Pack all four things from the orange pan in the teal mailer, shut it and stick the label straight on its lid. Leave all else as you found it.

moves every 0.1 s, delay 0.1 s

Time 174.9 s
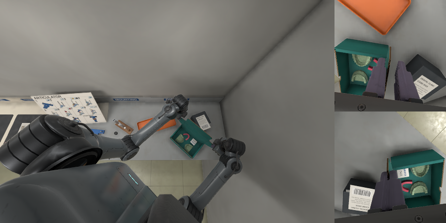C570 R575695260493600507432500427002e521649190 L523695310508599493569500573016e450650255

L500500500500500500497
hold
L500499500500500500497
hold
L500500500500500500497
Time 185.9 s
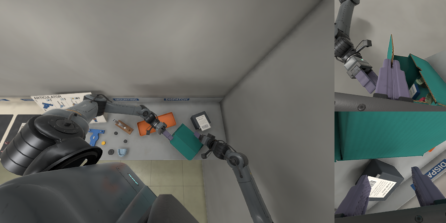C570 R553703284467582546413454520070e586625181 L508698271573500431496600496002e411630305

R472512532493488511500 L502516502529500474500
R475517523495492507500 L503515502529500475506
R478522515498497503500 L503514502528500475500
R483522507 L503511502522501480500
R488518504 L503506500515502486500
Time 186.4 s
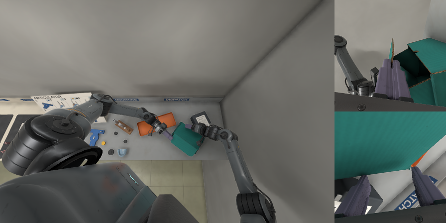C570 R540712296453581535417446513070e576627203 L509706272574502433538581544003e417632306

R492513502 L504502502509501492500
R493509499 L501500501503500496514
R494506497 L500500500
hold
L501501500500494509500e484494502
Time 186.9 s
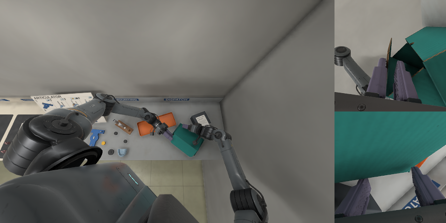C570 R538716297453581536417446513070e574628204 L510707273573501432545574549017e419632306

L501501500501487520500
L498500500506482524500
R498501498 L498499501514480524500
L499499502520478523500
L500500503524477521500
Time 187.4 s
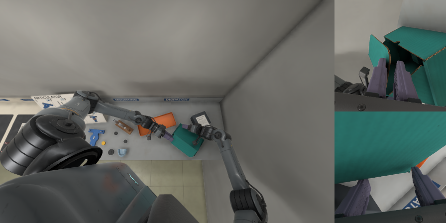C570 R537716296453581536417446513070e574628204 L510706273582543463494571570017e397623306

L500501503527477519500
L502503503528477514500
L503504503529477510500e503537448
L504506503530476505500e508548419
L504508504531475501500e522547406
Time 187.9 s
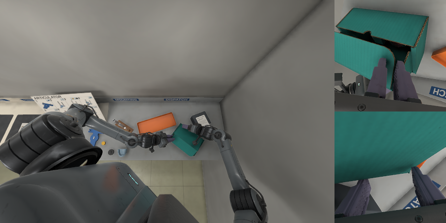C570 R538716297454581536417446513070e574628204 L510707275572563529447524581017e394636282

L503509505531475498500e537537411
L505507506528478495500e545526426
R498500499500500501500 L506505505521483495500
L505502503512490498500
L505501502505496500500
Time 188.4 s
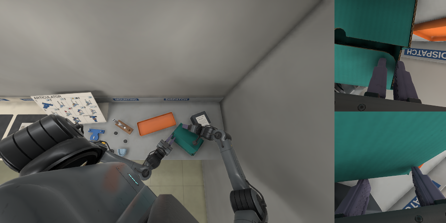C570 R538716296454581536417446513070e574628204 L511710277556538574421497561017e412648249

hold
hold
hold
R498502498 L502500505500498500500
R498504497 L500501508500496500500
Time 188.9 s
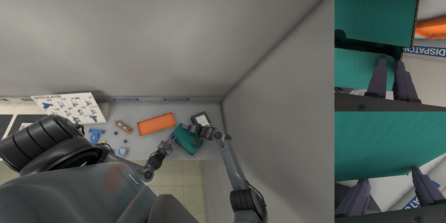C570 R537716297453581536417446513070e574628204 L511710278554538576419497559017e414649248

R497506497 L500504505
R497509496 L501506500
R497510495 L501506498
R498509495 L502505498
R498509495 L501504498
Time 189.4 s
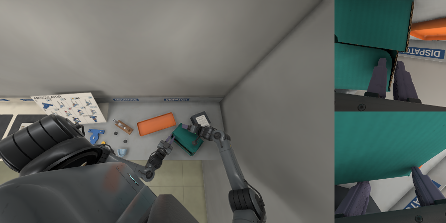C570 R537718297453580537417445513070e573629204 L510712279552538577418497557017e415649246

R498510495 L501504498
R498510495 L501503497
R498511495
L502501498
hold
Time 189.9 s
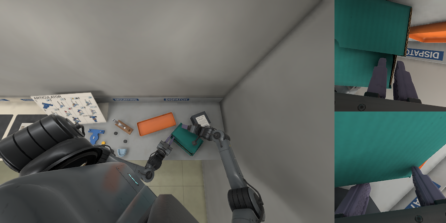C570 R537719297452579537418444512070e572629205 L509713278552538577418496557017e415649246

hold
hold
L502499499
R499510495 L498497494
R499511496 L494495488500502501500e490497493
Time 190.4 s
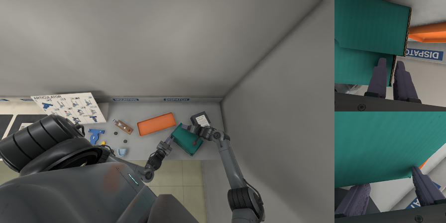C570 R537719297452579537418444512070e572629205 L508713277552538577418497557017e414649245

R499512496 L496489482495508507500e476493499
R500511496 L500482478489514514497
R500511497 L507480481484519519500
R501509497 L517481484482522521500
R501507498 L531485490482522521500
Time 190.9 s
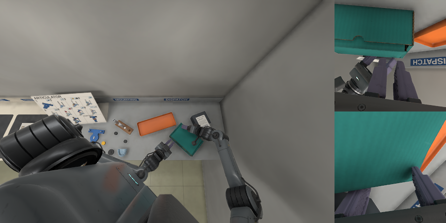C570 R537722297452580536418445512070e571629206 L511704268555567550438492578017e402645253

R502504497 L543492494483521520500
R504497497 L546498498484519518497
R507488496 L541505501486516516500
R512473494500500499500 L525518502492509510497
R518464490501499498500 L510529501497503504500
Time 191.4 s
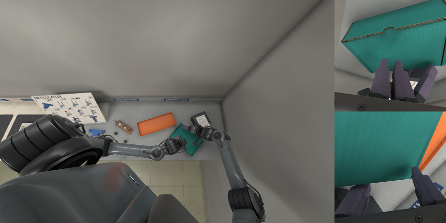C570 R540716295453581536417446513070e575628203 L531705267540590515467499594005e419650255

R525469481505496494500 L502529499499500500497
R533478473508493490500e531487461 L501522499
R538483469509492489500 L500517499
R538485470510491488497 L501512500
R535490477513489485500 L500507500500500500500
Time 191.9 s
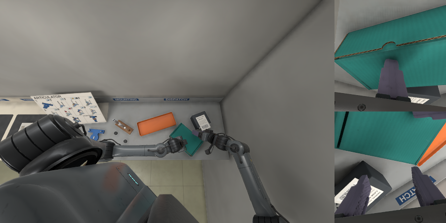C570 R558703281463583542408461495070e590621181 L531717267540590514467500594000e421650251

R531495485515487482500 L499502500
R523499493518485479500 L500495501
R517501499519483477500 L502487502
R514502501520483476497 L505477506
R514502503521484475500 L510469512
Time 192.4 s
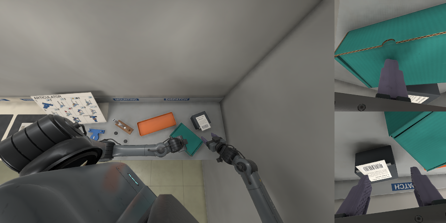C570 R571702277480576562408508461064e593617166 L532712268540590514467500595000e422650252

R513504504521483475497e498501487 L518472521
R511504505520483476500e497502493 L525478528
R512504506520483475497e495505496 L527483531
R509505506520483475500e493508500 L525486528
R507505506521483476497e493510504 L518491521
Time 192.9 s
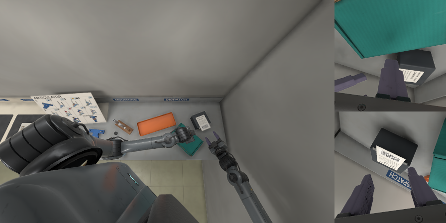C570 R577704280488555583441563449058e591620162 L545700282540591514467500594000e435651254

R506506505521483476500 L511494513
R505506505520483476497 L504498505
R504508505519484476500 L501499502
R504517507517486480497 L500500501500500500500
R504527510514488483500
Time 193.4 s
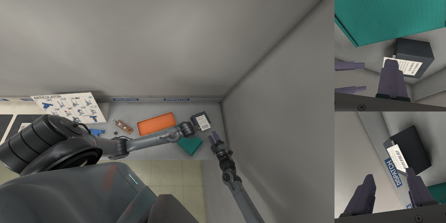C570 R580709283478529593491595469049e584628171 L548698286540591514467500595000e439651254

R501528509511492487497
R499522506507495492500
R500514502503497496497
R501505500501499498500
R502501500500500499497
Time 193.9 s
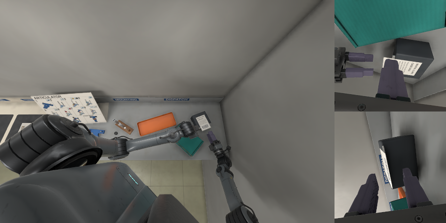C570 R580719286472520594508598481043e571637186 L548698286540591514467500595000e439651254

hold
R500500501500501500497
hold
R500500499500500500497
hold
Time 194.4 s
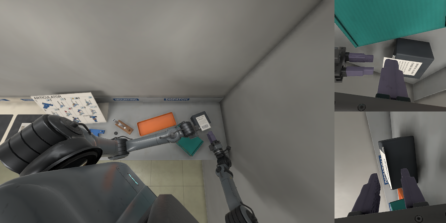C570 R580719286473521594508598481034e571637186 L548698286540591514467500595000e438651254

R500500502500500500497
R497500507
R495499513
R494500518
R493500519
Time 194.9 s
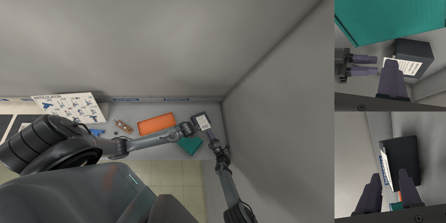C570 R578719291473521594508598481031e568637190 L548698286540591514467500595000e438651254

R493500517
R495500512500500500497
R497500506
R500500501499500500496
hold
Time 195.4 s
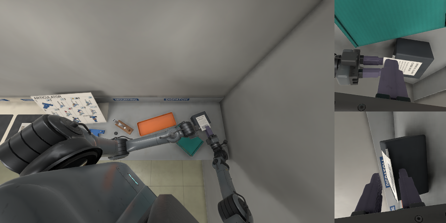C570 R576719297473521594508598480031e566637195 L548698286540591514467500595000e438651254

R501500500500500500500
R500500500500500500497
R499500500
R500500500500500500497
hold
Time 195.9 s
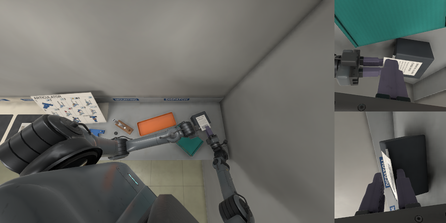C570 R576719297473521594508598480021e566637195 L548698286540591514467500595000e438651254

R500500500500500500497
hold
R500500500500500500497
R500500500
R500500500500500500497
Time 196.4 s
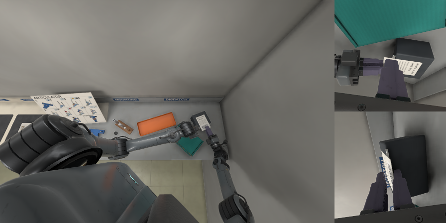C570 R576719297473521594508598480015e566637195 L548698286540591514467500595000e438651254

hold
R500500500500500500497
hold
R500500500500500500497
hold
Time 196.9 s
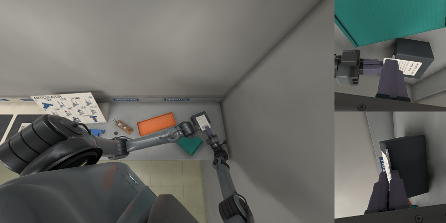C570 R576718297473521594508598481000e566637195 L548698286540591514467500595000e438651254

hold
R500500499
R501494498
R502483495
R502470490500500500500
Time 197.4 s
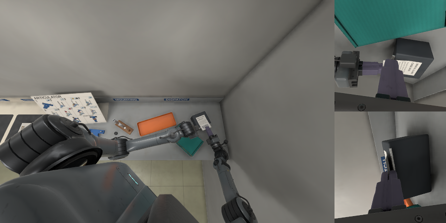C570 R576715296473521594508598480000e572635189 L547698286540591514467500595000e438651254

R497463486500503500500
R484468484500512500500
R470478482500521500500
R461490482500525501500
R460498483500527501500
